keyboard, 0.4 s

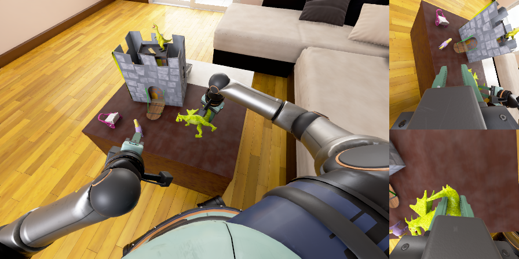R 57 566 464, -10 98 18, 77 19 -61, 24. L -165 395 234, -22 63 74, 35 -66 66, 30. Camera 1108, 0 82 58, 100 0 0

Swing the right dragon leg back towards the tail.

R> d15 f29 w24 i12 q9 l2 x24
